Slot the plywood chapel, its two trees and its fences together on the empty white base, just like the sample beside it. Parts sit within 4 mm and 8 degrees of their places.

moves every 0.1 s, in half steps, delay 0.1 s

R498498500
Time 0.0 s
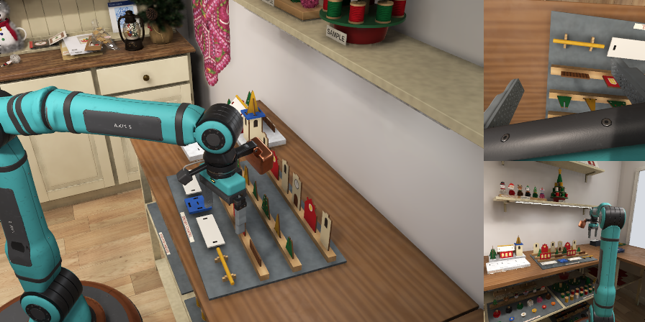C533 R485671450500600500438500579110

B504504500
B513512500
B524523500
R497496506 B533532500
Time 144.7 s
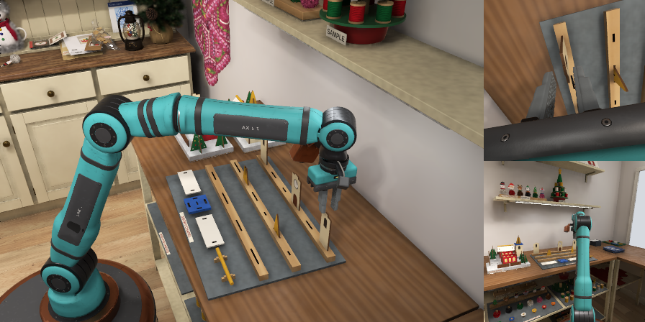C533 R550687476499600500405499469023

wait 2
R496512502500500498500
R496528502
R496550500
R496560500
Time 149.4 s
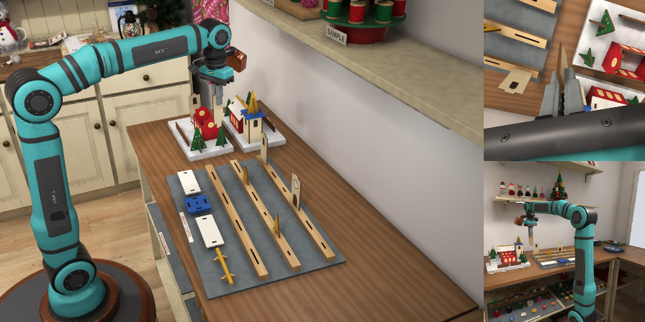C533 R475667596500600499425500566003

R450478624500528500500
R450478624502528500500
R452478624502528500500
R454480624502528500500
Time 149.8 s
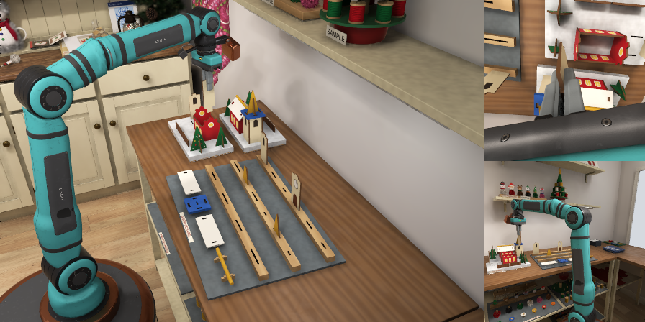C533 R466663618500600500437501578003

R456488624500526500500
R456500624500526500500
R459528617502526500500
R464556603502524500500
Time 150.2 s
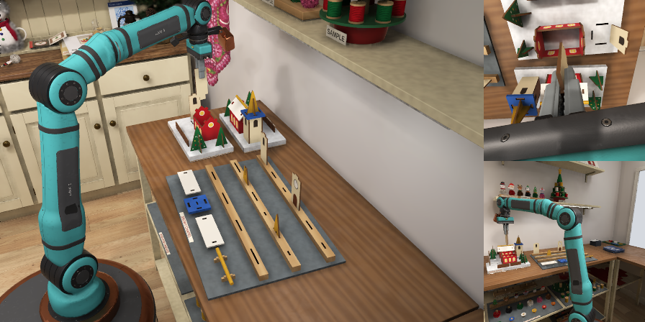C533 R458662641500600499451501587003

R472586578502518500500
R481608554502512502500
R487612531
R494606516500504500500
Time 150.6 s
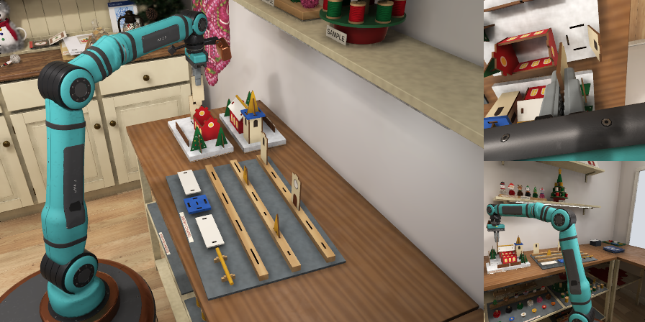C533 R454678655500600500460500592003

R497582506
R498558500
R498528498
R498510496
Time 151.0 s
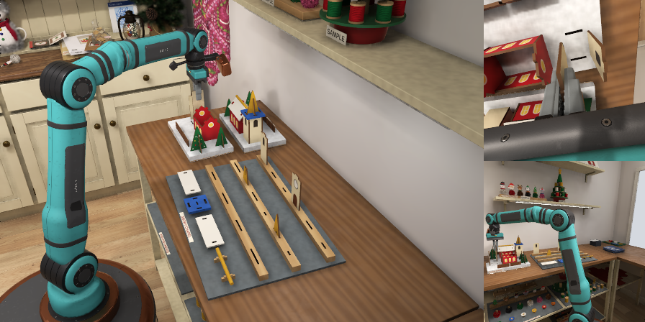C533 R453693656500600499462501592003

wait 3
R500498498
hold
R503498494
R503498494
hold
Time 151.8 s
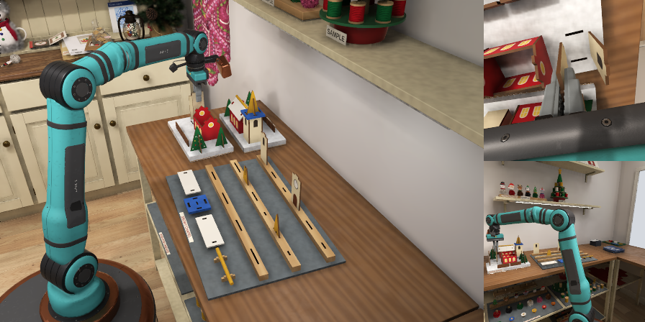C533 R453694656500600499462501592003

hold
hold
R500500498
R500506496
R500510496
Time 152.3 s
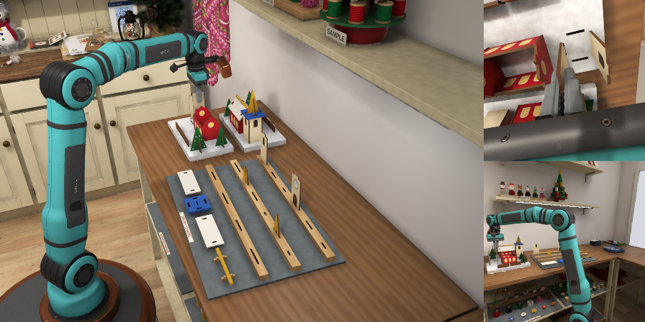C533 R454694656500600499462501592003

R498510496
R498510498
R498510498
R500510498
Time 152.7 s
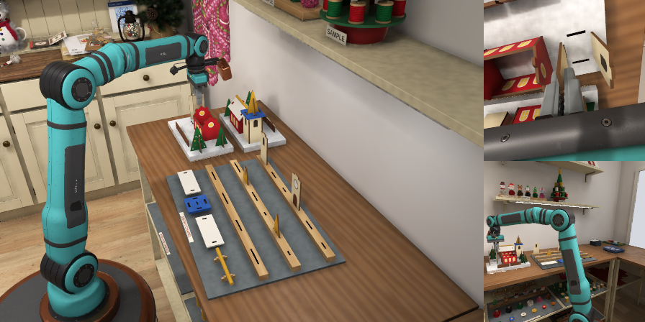C533 R454696656500600499462501592003

R500510498
R500510498502500500500
R500512498
R500512496
